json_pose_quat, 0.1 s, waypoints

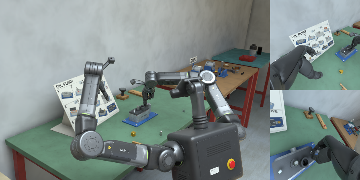R 636 -46 82, -1 0 -100, 87 -49 -1, 1, tips 14 34 125, 16 57 126, 6 44 63, -10 41 57, -21 41 52. L 457 332 260, 8 -50 -87, -99 -17 1, 70, tips 15 -4 125, 24 -89 126, 6 -89 126, -10 -40 66, -22 -39 60. Base. Camera -636 844 714, 80 -51 -33, -52 -85 5
{"right": {"position": [0.636, -0.046, 0.082], "rotation": [0.004, -0.863, -0.505, 0.001], "gripper": 0.001, "thumb": [0.014, 0.034, 0.125], "index": [0.016, 0.057, 0.126], "middle": [0.006, 0.044, 0.063], "ring": [-0.010, 0.041, 0.057], "little": [-0.021, 0.041, 0.052]}, "left": {"position": [0.457, 0.332, 0.260], "rotation": [0.169, 0.739, -0.622, 0.197], "gripper": 0.070, "thumb": [0.015, -0.004, 0.125], "index": [0.024, -0.089, 0.126], "middle": [0.006, -0.089, 0.126], "ring": [-0.010, -0.040, 0.066], "little": [-0.022, -0.039, 0.060]}, "base": [0.000, 0.000, 0.000]}

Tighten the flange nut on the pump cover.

{"right": {"position": [0.636, -0.045, 0.083], "rotation": [0.003, -0.906, -0.424, 0.002], "gripper": 0.000, "thumb": [0.017, 0.047, 0.121], "index": [0.018, 0.045, 0.121], "middle": [0.006, 0.045, 0.063], "ring": [-0.010, 0.042, 0.056], "little": [-0.021, 0.042, 0.051]}, "left": {"position": [0.457, 0.331, 0.260], "rotation": [0.168, 0.738, -0.623, 0.197], "gripper": 0.071, "ring": [-0.010, -0.041, 0.066], "little": [-0.021, -0.039, 0.059]}, "base": [0.000, 0.000, -0.001]}
